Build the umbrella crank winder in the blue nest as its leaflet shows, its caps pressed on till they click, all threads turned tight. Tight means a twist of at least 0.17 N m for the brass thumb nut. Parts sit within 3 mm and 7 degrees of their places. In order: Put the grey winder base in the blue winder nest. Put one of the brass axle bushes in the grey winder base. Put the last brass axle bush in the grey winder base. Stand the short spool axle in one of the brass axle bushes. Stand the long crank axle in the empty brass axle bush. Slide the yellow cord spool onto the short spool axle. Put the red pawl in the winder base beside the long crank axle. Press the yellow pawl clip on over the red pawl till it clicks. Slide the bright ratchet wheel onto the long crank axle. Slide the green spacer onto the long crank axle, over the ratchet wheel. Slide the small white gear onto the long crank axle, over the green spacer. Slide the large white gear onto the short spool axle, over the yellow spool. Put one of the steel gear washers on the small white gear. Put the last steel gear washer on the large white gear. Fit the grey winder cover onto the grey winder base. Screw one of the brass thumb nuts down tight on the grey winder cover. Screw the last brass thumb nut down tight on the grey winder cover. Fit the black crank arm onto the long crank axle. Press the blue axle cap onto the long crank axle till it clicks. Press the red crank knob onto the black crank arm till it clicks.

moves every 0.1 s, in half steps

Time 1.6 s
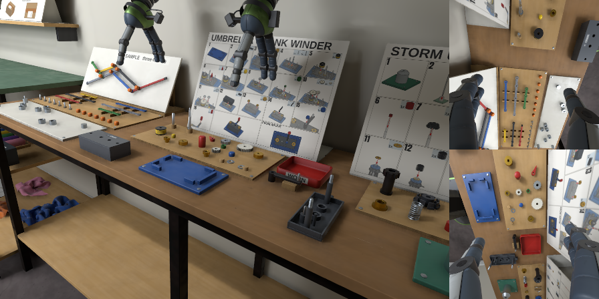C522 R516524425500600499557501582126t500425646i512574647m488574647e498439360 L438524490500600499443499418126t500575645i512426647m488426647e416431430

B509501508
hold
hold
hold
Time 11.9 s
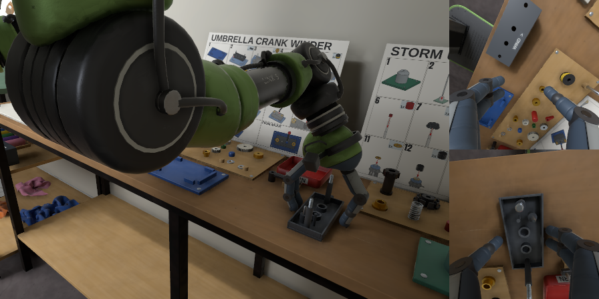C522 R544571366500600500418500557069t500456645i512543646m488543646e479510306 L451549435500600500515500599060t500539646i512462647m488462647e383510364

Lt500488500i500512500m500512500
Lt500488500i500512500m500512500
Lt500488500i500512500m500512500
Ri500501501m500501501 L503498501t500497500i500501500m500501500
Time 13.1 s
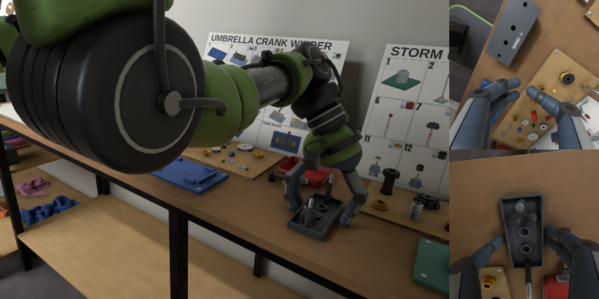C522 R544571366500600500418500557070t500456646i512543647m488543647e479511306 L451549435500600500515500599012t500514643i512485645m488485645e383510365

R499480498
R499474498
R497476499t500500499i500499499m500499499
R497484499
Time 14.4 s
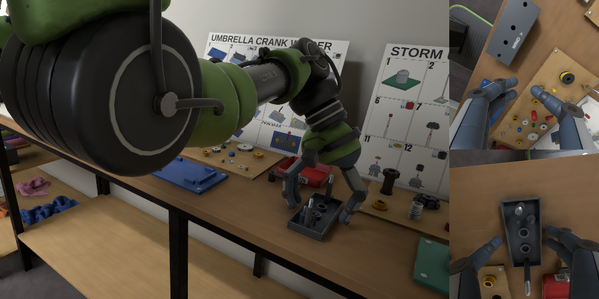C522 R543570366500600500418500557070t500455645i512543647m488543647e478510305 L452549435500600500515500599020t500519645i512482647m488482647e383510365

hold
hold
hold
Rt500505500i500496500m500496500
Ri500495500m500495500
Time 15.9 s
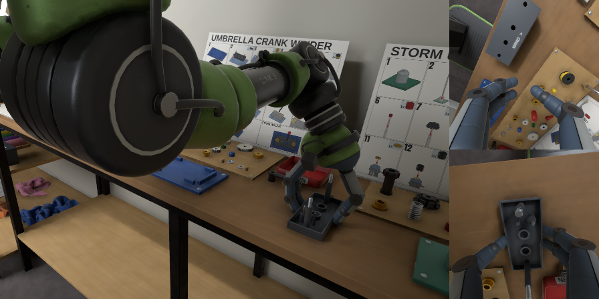C522 R543570366500600500418500557052t500465645i512535647m488535647e478510305 L452549435500600500515500599020t500519645i512482647m488482647e383510365

R497466499500490500500
R493444503500476500500
R481430511500458500500
R449442527500444500500
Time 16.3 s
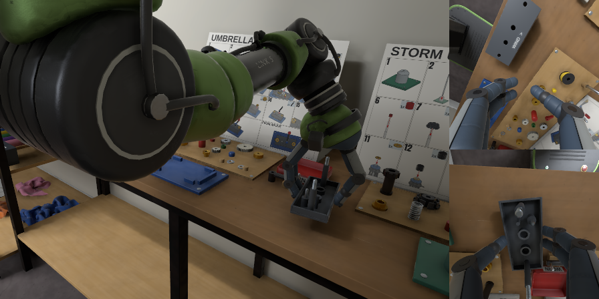C522 R541561367500600500410500543052t500466645i512535647m488535647e477510304 L452549435500600500515500599020t500519645i512482647m488482647e383510365

R416466544500436500500
R394486556500434500500
R387494561500434500500
R383498563501432502500
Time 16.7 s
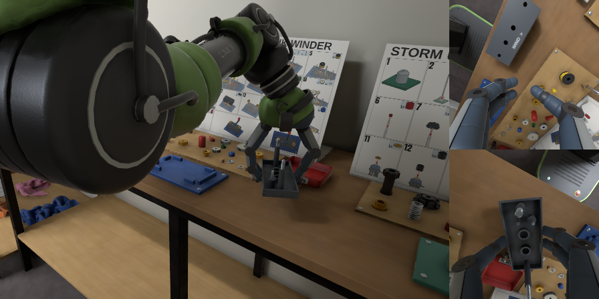C522 R523558377501600499400501504052t500466645i512535647m488535647e475510298 L451549435500600500515500599020t500519645i512482647m488482647e383510365

R382500563501432502500
R382500563501432502500 L499500498
R382500563501432502500
R382500565501432502500
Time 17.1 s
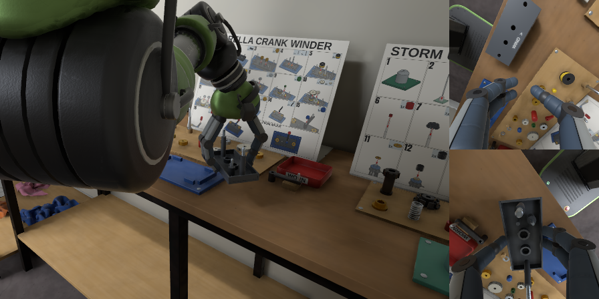C522 R503558388501600499407500464052t500466645i512535647m488535647e477510296 L452549435500600500515500599020t500519645i512482647m488482647e383510365

R382500563501432502500
R383502563502432504500
R392508559502434504500
R419524545502442504500
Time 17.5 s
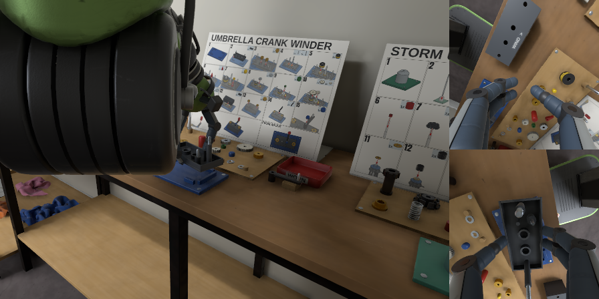C522 R483559399501600499429500430052t500466645i512535647m488535647e479510301 L451549435500600500515500599020t500519645i512482647m488482647e383510365

R450536526503452501500
R476532511503470501500
hold
hold
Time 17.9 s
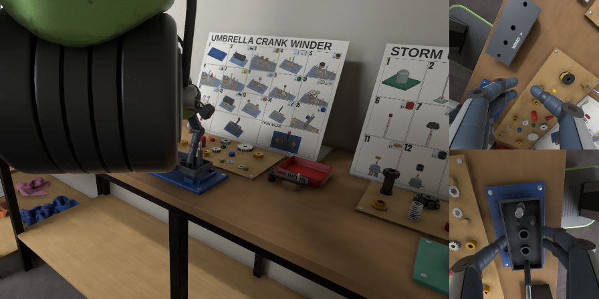C522 R479564401500600500442500419052t500466645i512535647m488535647e479510301 L451549435500600500515500599020t500519645i512482647m488482647e383510365

R500500500
hold
hold
hold
R502502505501500502500
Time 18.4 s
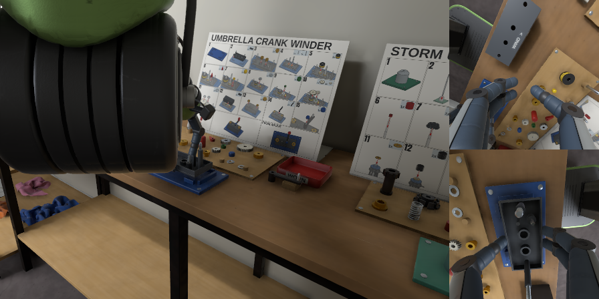C522 R479564401500600500442500419052t500466645i512535647m488535647e479510301 L451549435500600500515500599020t500519645i512482647m488482647e383510365

R506506513
R506508513
R502510505
R500510500
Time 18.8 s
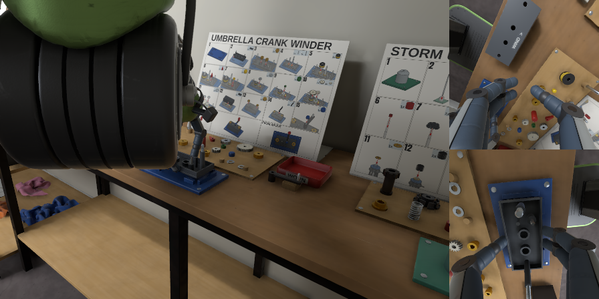C522 R480566403499600500442500419052t500466645i512535647m488535647e479510303 L451549435500600500515500599020t500519645i512482647m488482647e383510365

R499512498
R499514498
R499514498
hold
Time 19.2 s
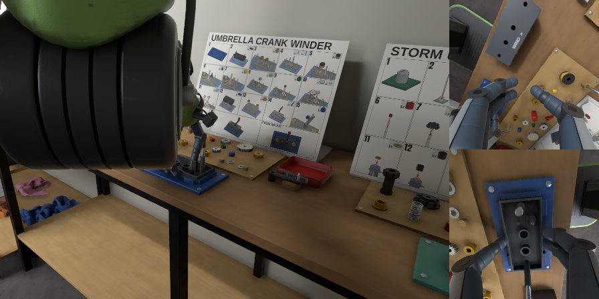C522 R480568403499600500442500419052t500465645i512535647m488535647e479510303 L451549435500600500515500599020t500519645i512482647m488482647e383510365

hold
R499500498
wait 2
Rt500511498i500490498m500490498 L492498508
Rt500501500i500500501m500500501 L484496518
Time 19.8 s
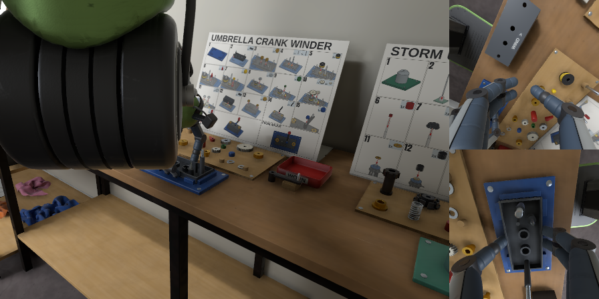C522 R480569403499600500442500419053t500465645i512535647m488535647e479510303 L451549436500600500515500599020t500519645i512482647m488482647e383510365

Rt500499500i500502500m500502500 L473494532500498500500
Rt500498500i500503500m500503500 L465492540501496502500
Rt500497500i500504500m500504500 L468494536
R500498500t500497500m500503500 L475494528
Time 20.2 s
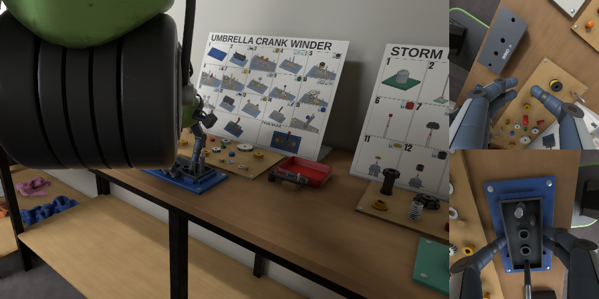C522 R480569403499600500442500419059t500462645i512538647m488538647e479510303 L446548443500600500513500599020t500519645i512482647m488482647e384510365

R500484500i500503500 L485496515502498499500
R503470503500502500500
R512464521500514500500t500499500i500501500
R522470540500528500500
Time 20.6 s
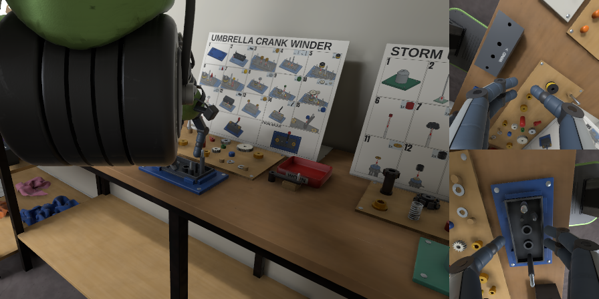C522 R481564405499600500438500421062t500460645i512540647m488539647e479510304 L444548444500600500512500599020t500519645i512482647m488482647e384510365

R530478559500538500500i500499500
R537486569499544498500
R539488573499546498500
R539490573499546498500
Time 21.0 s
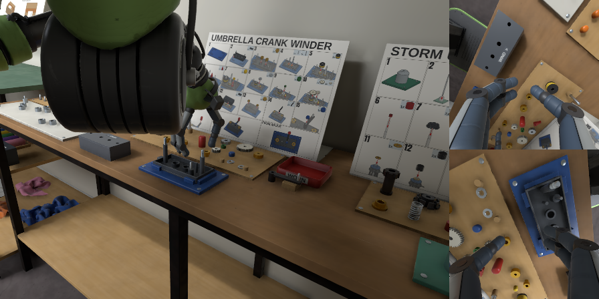C522 R487562417499600500420500440062t500460645i512539647m488539647e478510318 L444548444500600500512500599020t500519645i512482647m488482647e384510365

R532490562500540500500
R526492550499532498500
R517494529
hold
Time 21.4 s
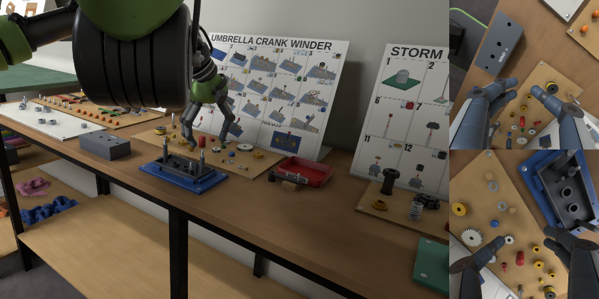C522 R492561426500600499411500455062t500460645i512539647m488539647e478507331 L444548444500600500512500599020t500519645i512482647m488482647e384510365

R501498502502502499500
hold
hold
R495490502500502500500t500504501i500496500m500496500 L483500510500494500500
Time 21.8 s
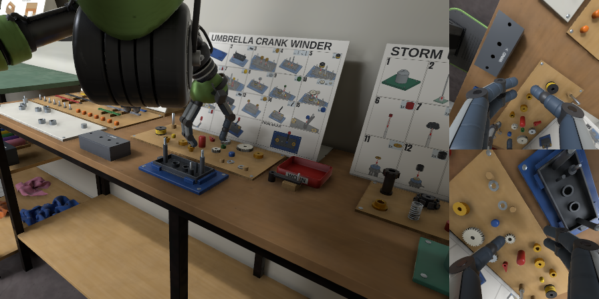C522 R492561426500600500411500455062t500460645i512539647m488539647e478507331 L444548444500600500512500599020t500519645i512482647m488482647e384510365

R486484508500506500500t500512501i500488500m500488500 L464500522500488500500
R466490522500514500500t500512500i500488500 L438498543500478500500
R451502533500520500500t500512500i500488500m500488500 L421498554500472500500
R449508533500520500500t500512500i500487500m500487500 L426498550501472502500
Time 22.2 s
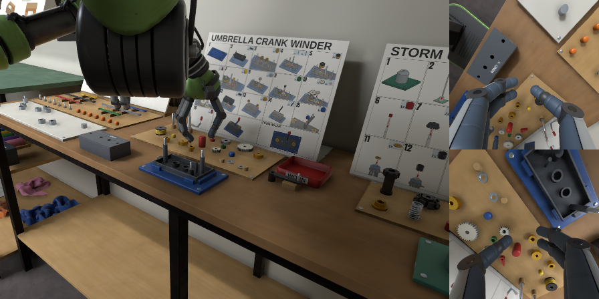C522 R486560430500600500407500463036t500473646i512527647m488527647e476505336 L434548452501600500499500600020t500519645i512482647m488482647e385510365

R459508527500516500500t500506499i500496499m500495499 L443498538501478502500
R476504515t500503500i500497500m500497500 L468498521
Rt500505499i500496499m500496499
Rt500512496i500490497m500490497
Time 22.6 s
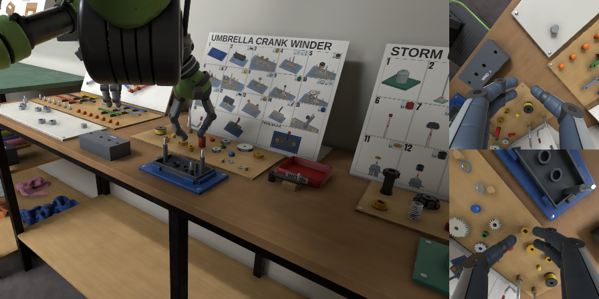C522 R482561433500600500405500468023t500480645i512521646m488521646e474503341 L428548456500600500492500600020t500519645i512482647m488482647e386510366

Rt500502499i500498499m500498499
Rt500508497i500494498m500493498
R499502498t500495503i500502502m500502502
R499510498t500496502
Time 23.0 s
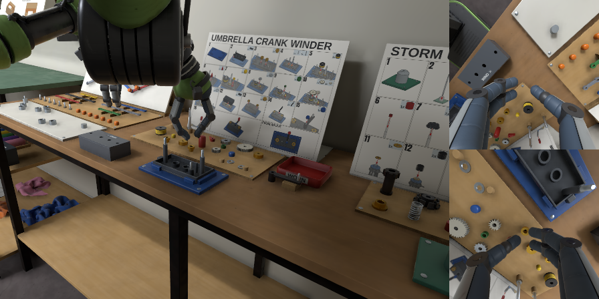C522 R482561433500600500405500468014t500485644i512516646m488516646e474503341 L428548456500600500492500600020t500519645i512482647m488482647e386510366

R499520498
R499528498
R501532497m500501500
R501530497t500499500
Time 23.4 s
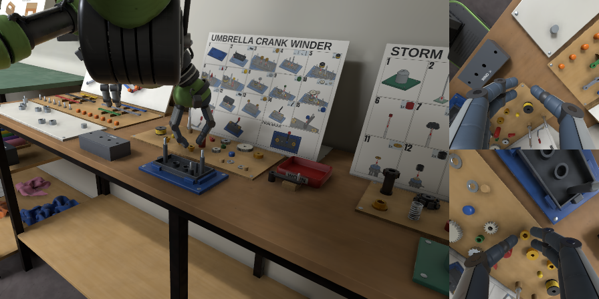C522 R482566433500600500405500468020t500481645i512518647m488518647e474503342 L428548456500600500492500600020t500519645i512482647m488482647e386510366

R501524497
R499514498
R499506498
hold
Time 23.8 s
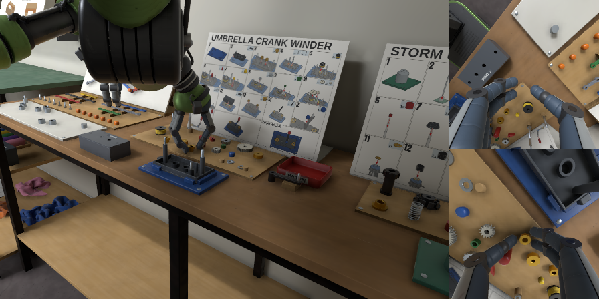C522 R482569433500600500405500468021t500480645i512518647m488518647e474503342 L428548456500600500492500600020t500519645i512482647m488482647e386510366

hold
Rt500504500i500495500m500496500
Rt500505500m500495500
Ri500494500m500495500
Rt500505500i500494500m500495500
Rt500505500i500494500m500495500
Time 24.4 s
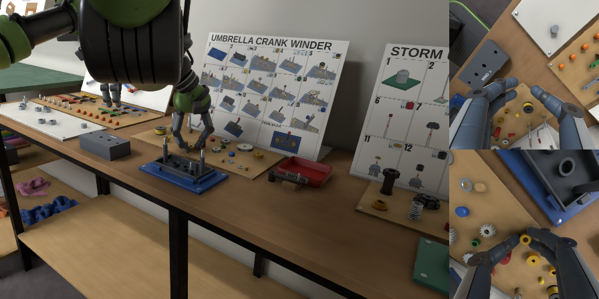C522 R482569433500600500405500468011t500485645i512512647m488514647e474503342 L428548456500600500492500600020t500519645i512482647m488482647e386510366

Rt500499500i500494500m500499500
Rt500503499i500498499m500497499
Rt500506497i500496497m500495497
R501498497t500508497
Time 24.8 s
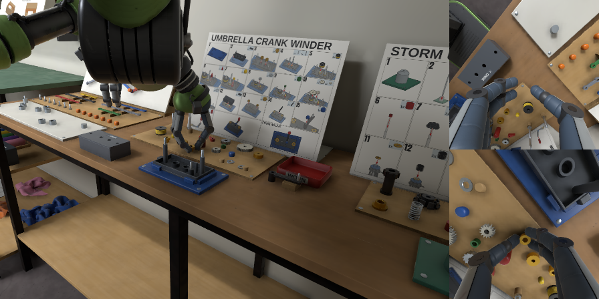C522 R482569433500600500405500468008t500486646i512510647m488512647e474503342 L428548456500600500492500600020t500519645i512482647m488482647e386510366

R501486497t500508497i500495498m500494498
R499470498500498500500
R499446498500494500500
R500428496500486500500t500506498
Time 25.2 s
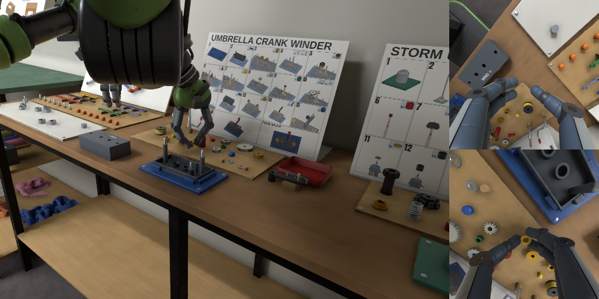C522 R482565433500600500406500467007t500487645i512510647m488512647e474503341 L428548456500600500492500600020t500519645i512482647m488482647e386510366

R499418478500480500500
R496424456500476500500
R490446423500474500500
R488472398500474500500
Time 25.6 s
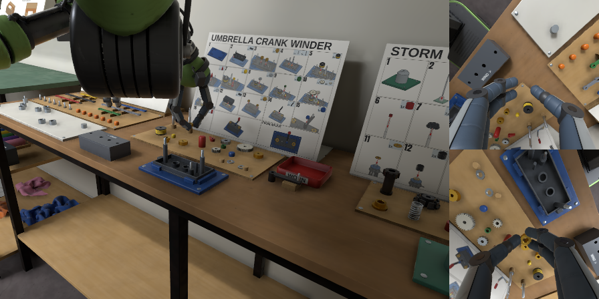C522 R481552427500600500411500455007t500487645i512510647m488512647e475506333 L428548456500600500492500600020t500519645i512482647m488482647e386510366

R488496383498472501500
R488514383498472501500
R489538406500472500500
R492558433500474500500
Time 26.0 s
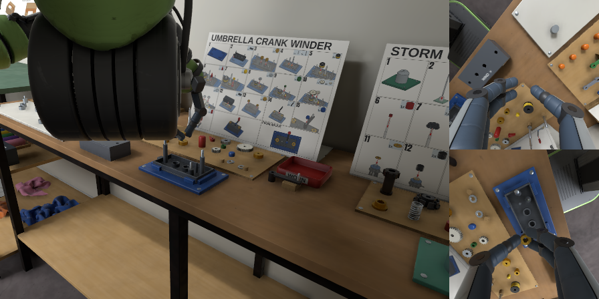C522 R479553408500600500420500440007t500487645i512510647m488512647e477510313 L428548455500600500492500600020t500519645i512482647m488482647e386510366

R495560465500480500500
R497550484499488503500
R498530496501494502500
hold
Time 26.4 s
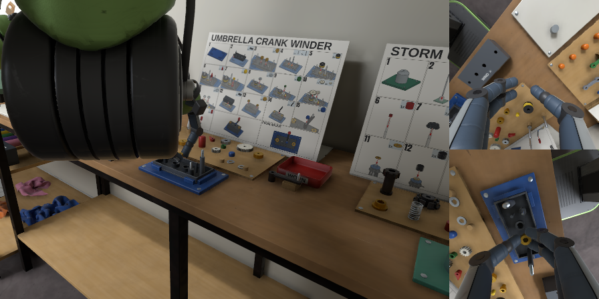C522 R478563404499600500426499433007t500487645i512510647m488512647e478510307 L428548456500600500492500600020t500519645i512482647m488482647e386510366

R501502497
hold
hold
hold
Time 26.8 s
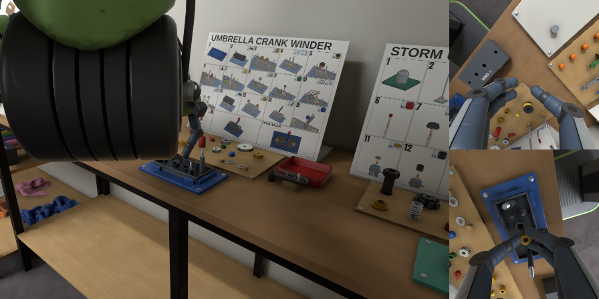C522 R478563403499600500426500433007t500487645i512510647m488512647e478510306 L428548456500600500492500600020t500519645i512482647m488482647e386510366

hold
R505502498492498508500
R514506496483498516500
R520508496476500524500
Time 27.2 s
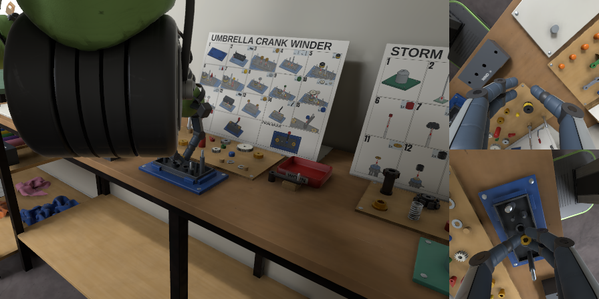C522 R479564403494600494427491432007t500487645i512510647m488512647e478510308 L428548456500600500492500600020t500519645i512482647m488482647e386510366

R523510497474500525500
R518506496478500520500
R514504496485500515500
R507502497
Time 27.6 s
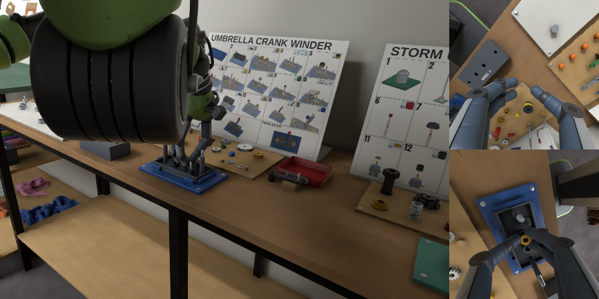C522 R482565402482597482429474435007t500487645i512510647m488512647e479510314 L428548456500600500492500600020t500519645i512482647m488482647e386510366

R504502498
R499504498
R499504498
R500504500
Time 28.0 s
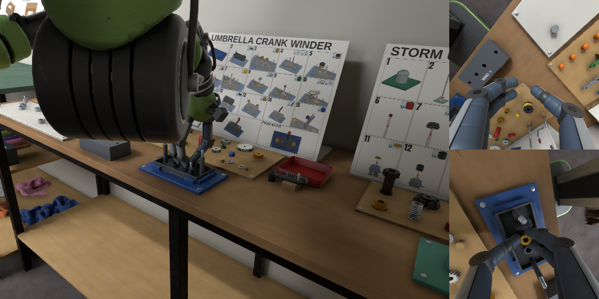C522 R482566402481596481429474435007t500487645i512510647m488512647e479510315 L428548456500600500492500600020t500519645i512482647m488482647e386510366

hold
R503500501
R503500501
R503500501501500497500
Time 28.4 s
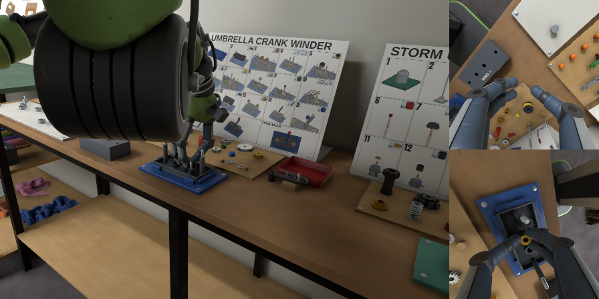C522 R483566403481596481429474435007t500487645i512510647m488512647e479510315 L428548456500600500492500600020t500519645i512482647m488482647e386510366

R502500499505500496500
R499498498510500489500
R496500495517500484500
R492500492521500478500
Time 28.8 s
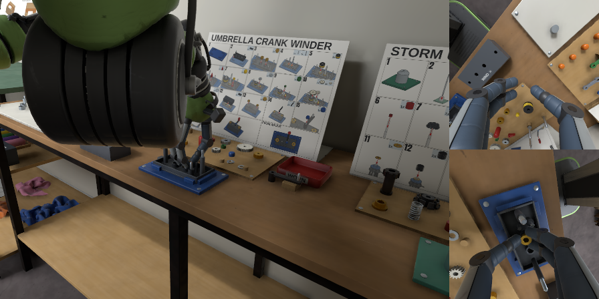C522 R483566403488599488427483434007t500487645i512510647m488512647e478510312 L428548456500600500492500600020t500519645i512482647m488482647e386510366

R491502491523500477500
R495502493516500482500
R498504495
hold
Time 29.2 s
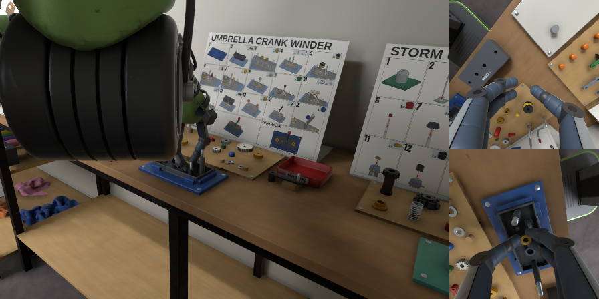C522 R482567402498600496426496433007t500487645i512510647m488512647e478510306 L428548456500600500492500600020t500519645i512482647m488482647e386510366

R499502498
hold
hold
Rt500504499i500496499m500495498 L515504494
Rt500501499i500499499m500498499 L533512490500502500500
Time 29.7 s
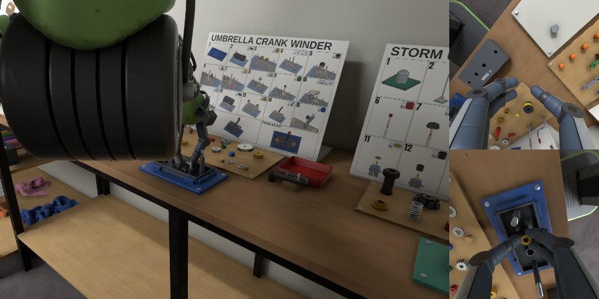C522 R482567402498600496426496433007t500487645i512510647m488512647e478510306 L429548455500600500492500600020t500519645i512482647m488482647e386510366

Rt500499500i500501500m500501500 L561522484500504500500
Rt500498500i500502500m500503500 L585532480500504500500
Rt500497500i500504500m500504500 L603538476500506500500
R499496498t500497500i500504500m500504500 L611540475500506500500
